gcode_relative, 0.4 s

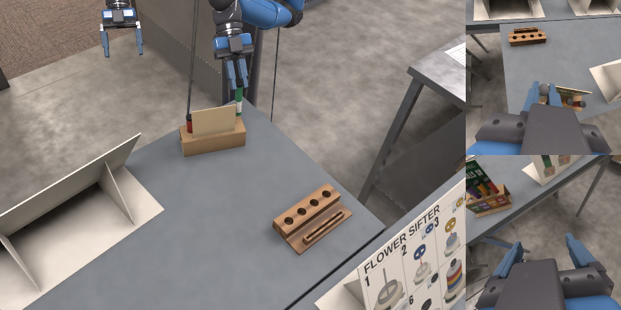R 395 -189 1043, 61 37 -70, 53 -85 0, 88. L 456 206 1107, 56 44 -71, 62 -79 -1, 20. Base. Camera 1242 495 1853, -59 -22 -78, -38 92 2

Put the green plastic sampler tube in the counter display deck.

T2 G91 G1 X4.1 Y-8.9 Z-19.2 A-0.4 B0.0 C-0.2 S15.1
